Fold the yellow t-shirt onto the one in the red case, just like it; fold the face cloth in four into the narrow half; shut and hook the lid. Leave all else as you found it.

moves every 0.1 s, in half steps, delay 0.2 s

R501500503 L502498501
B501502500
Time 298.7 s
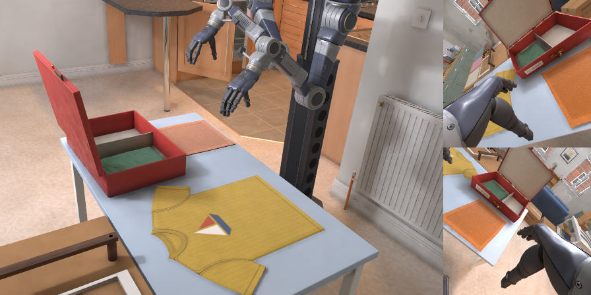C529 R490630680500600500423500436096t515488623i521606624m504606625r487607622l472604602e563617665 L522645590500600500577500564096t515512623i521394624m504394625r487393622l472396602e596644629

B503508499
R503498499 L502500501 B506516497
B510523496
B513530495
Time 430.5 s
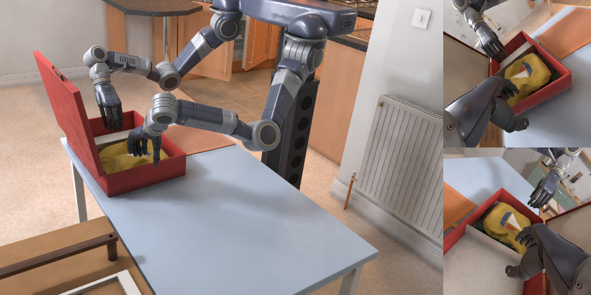C529 R416665585501600500556500417060t515510624i521585625m504584625r487585621l473587609e456639646 L455665527500600500559500419060t515491625i521416625m504416625r488415622l472413609e538637522

R503510499 L503510499
R502512501 L502510501
R502510501 L502510501
R502508501 L502510501
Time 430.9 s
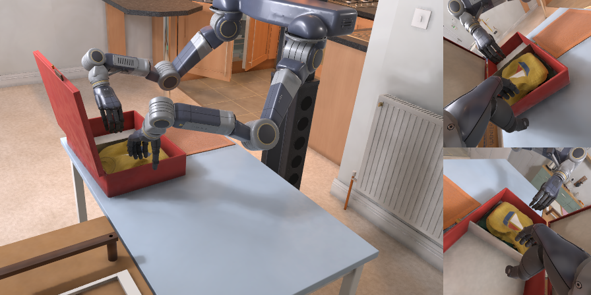C529 R415667585501600500558500418060t515510624i521585625m504584625r487585621l473587609e456639646 L455667527500600500557500418060t515491625i521416625m504416625r488415622l472413609e538637523

R502510501 L503510502
R503510502 L503510502
R503510502 L503510499
R502510501 L503510499
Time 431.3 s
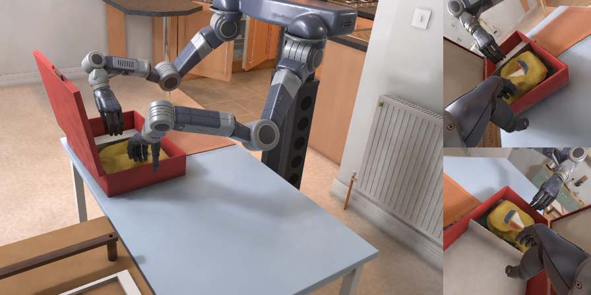C529 R415670585501600500558500418060t515510624i521585625m504584625r487585621l473587609e456640646 L455670527500600500557500418060t515491625i521416625m504416625r488415622l472413609e538638523

R503510499 L502508501
R503510499 L502508501
R502510501 L502510501
R502510501 L502510501
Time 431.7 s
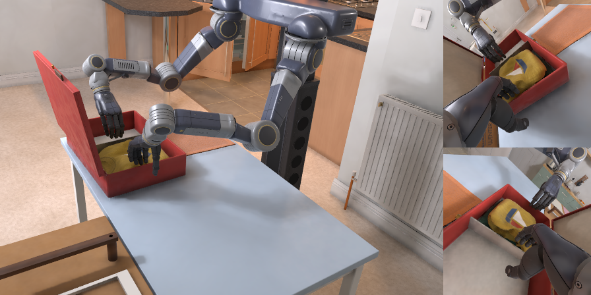C529 R415672585501600500558500418060t515510624i521585625m504584625r487585621l473587609e457640646 L455672527500600500557500418060t515491625i521416625m504416625r488415622l472413609e539639524

R502508501 L502510501
R502508501 L502510501
R503510502 L502510501
R503510502 L503510502
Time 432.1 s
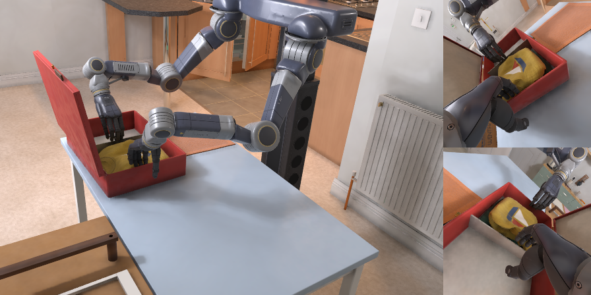C529 R415674585501600500558500418060t515510624i521585625m504584625r487585621l473587609e457641646 L455675527500600500557500418060t515491625i521416625m504416625r488415622l472413609e539639524

R502510501 L503510502
R502510501 L502510501
R503510499 L500510500
R503508499 L502508501
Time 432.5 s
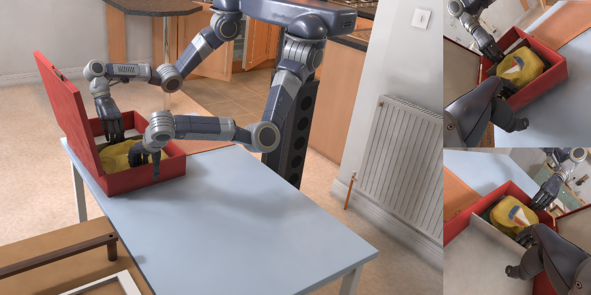C529 R415677585501600500558500418060t515510624i521585625m504584625r487585621l473587609e458641646 L455677527500600500557500418060t515491625i521416625m504416625r488415622l472413609e539640525

R502508501 L502508501
R502510501 L502510501
R502510501 L502510501
R503510502 L502510501
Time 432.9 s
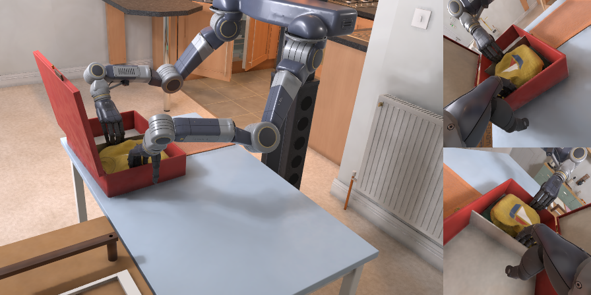C529 R415679585501600500558500418060t515510624i521585625m504584625r487585621l473587609e458642646 L455679527500600500557500418060t515491625i521416625m504416625r488415622l472413609e539641526

R503510502 L502510501
R502510501 L503510502
R500510500 L503510502
R502510501 L502510501
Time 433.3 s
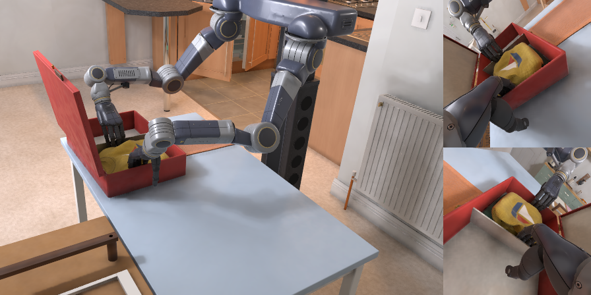C529 R416682585501600500558500418060t515510624i521585625m504584625r487585621l473587609e459642646 L455682527500600500557500418060t515491625i521416625m504416625r488415622l472413609e539641526

R502508501 L502510501
R502508501 L503510499
R502510501 L503510499
R502510501 L502508501
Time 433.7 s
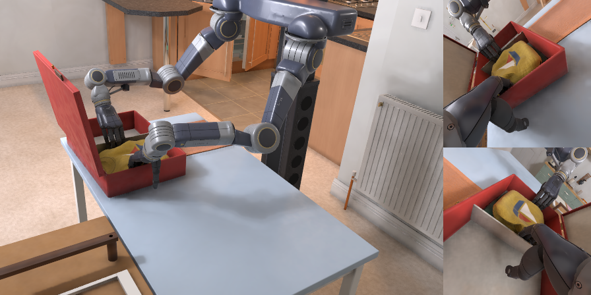C529 R415684585501600500558500418060t515510624i521585625m504584625r487585621l473587609e459643646 L455685527500600500557500418060t515491625i521416625m504416625r488415622l472413609e540642527

R503508499 L500506500
R501504498 L500504500
R498500499 L498500496
R495498497 L496500495
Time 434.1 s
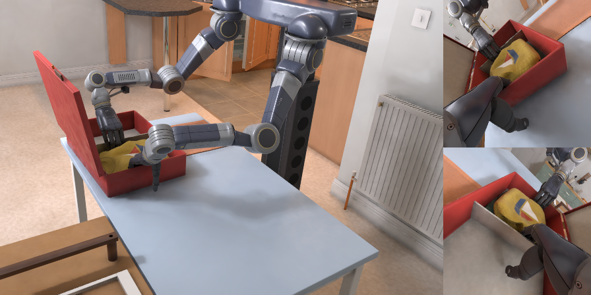C529 R415687585501600500558500418060t515510624i521585625m504584625r487585621l473587609e460643646 L455687527500600500557500418060t515491625i521416625m504416625r488415622l472413609e539642527

R492498493 L494500494
R492498493 L492500493
R492498493 L492500493
R492498493 L492498493l500500501
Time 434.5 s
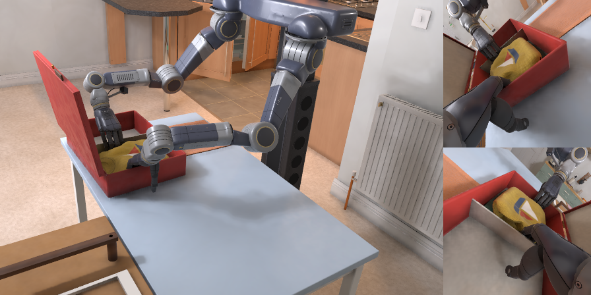C529 R414687584501600500558500418060t515510624i521585625m504584625r487585621l473587609e458641645 L453687526500600500557500418060t515491625i521416625m504416625r488415622l473413609e537640527

R494498494 L492498493
R494498494 L492500493
R491498495 L493500491500498500500l499499500
R492500493 L493500491l499500500
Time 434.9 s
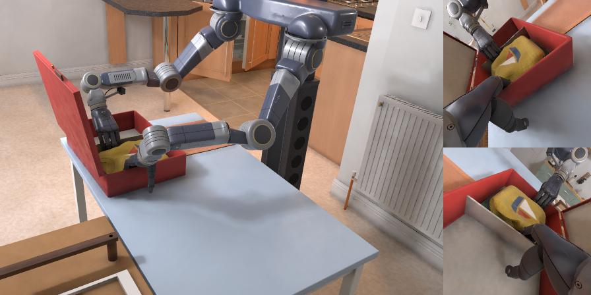C529 R412687582501600500558500418060t515510624i521585625m504584625r487585621l473587609e456639643 L451686525500600500556500417060t515491625i521416625m504416625r488415622l473412609e535638526

R494500494 L493500491
R492498493 L493500491l499502500
R492498493 L495500492l499500500
R494498494 L495500492l499500500
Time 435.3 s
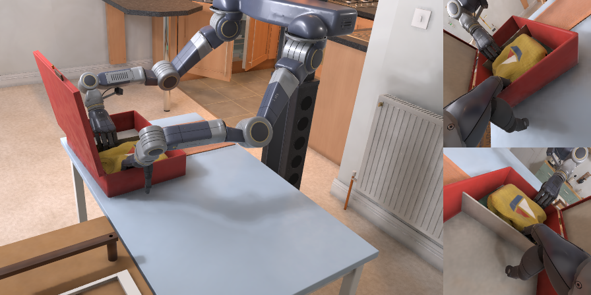C529 R409687581501600500558500418060t515510624i521585625m504584625r487585621l473587609e454636641 L449686523500600500557500418060t515491625i521416625m504416625r488415622l473411609e533636526

R494498494 L492500493m499499501l499502500
R494498494 L492500493l500504500
R494498494 L492500493
R492498493 L494500494
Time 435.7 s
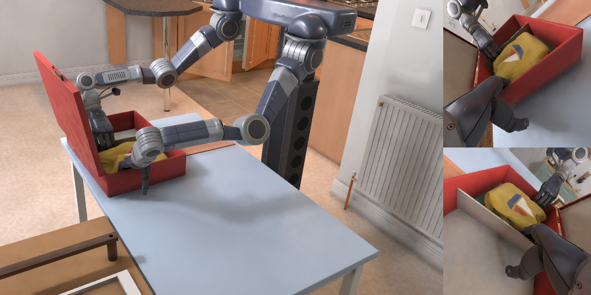C529 R408687579501600500558500418060t515510624i521585625m504584625r487585621l473587609e453633639 L447687522500600500557500418060t515491625i521416625m504416626r488415622l472412609e530634526

R494498494 L494500494
R494498494 L492500493m500500499
R492498493 L491500495
R492498493 L494500494l500501501
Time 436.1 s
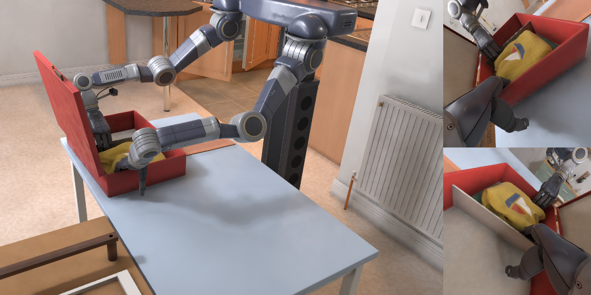C529 R405687578501600500558500418060t515510624i521585625m504584625r487585621l473587609e451630637 L445687520500600500557500418060t515491625i521416625m504416626r488415622l472414609e528631526

R494498494 L494498494
Ll500502501
L501500498l500501500
hold
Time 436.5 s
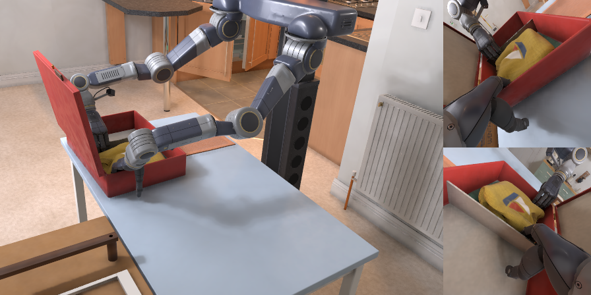C529 R404687576501600500558500418060t515510624i521585625m504584625r487585621l473587609e450627634 L443687519500600500557500418060t515491625i521416625m504416625r488415622l473414609e525629526

hold
hold
Lm500500501l499500500
Ll499499500
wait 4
R505496503t500495500i500504500m500505500r500505500l500503500 L504496500t500505500i500495500m500494500r500495500l500496500
R505494503499502502500 L503494502m500493499l501496499
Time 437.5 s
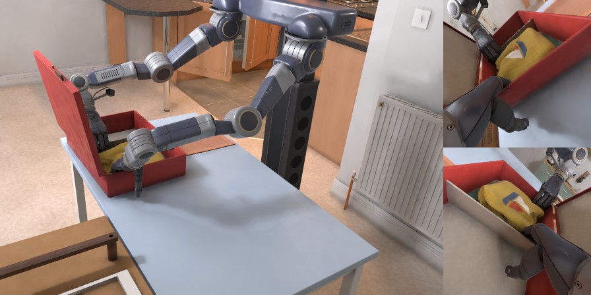C529 R404687576501600500558500418060t515509624i521585625m504584625r487585621l473587609e450627635 L443687519500600500557500418060t515491625i521416625m504416626r488415622l472412609e525629526

R505494503i500504500 L505494503
R507494504t500498500m500503500l500502499 L507494504m500498500l501500500
R509496505m500502500 L509496505
R509496505m500501500 L509496508m500501500l500501501
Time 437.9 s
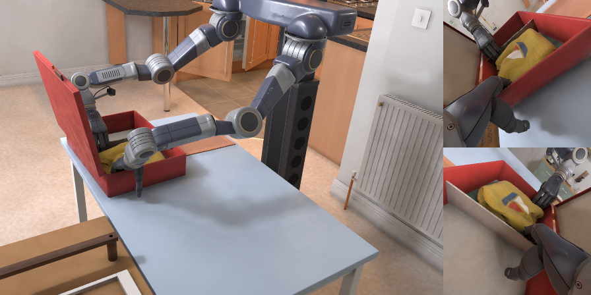C529 R404686577500600500557500418069t515505624i521589626m504589625r487589621l473590609e451629636 L444686519500600500557500418070t515495625i521411625m504409625r488410622l473408608e526630526

R509496505l500499500 L511498509
R510496506l500498501 L512498507m500501500
R512498507 L514498508l499500500
R512498507 L515498509
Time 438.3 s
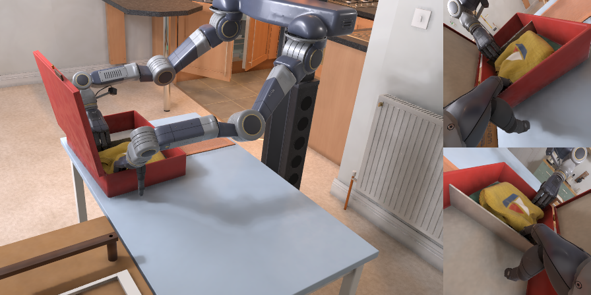C529 R405685578500600500557500418070t515504624i521589626m504589625r487589621l473590608e452632638 L445685521500600500557500418070t515496625i521411625m504410625r488410622l473409609e528632526

R514496508l500502500 L517498510
R515498509 L518498508l500499499e515510495
R515498509 L520498510e513510494
R515498509 L519498511l500498499e514512499
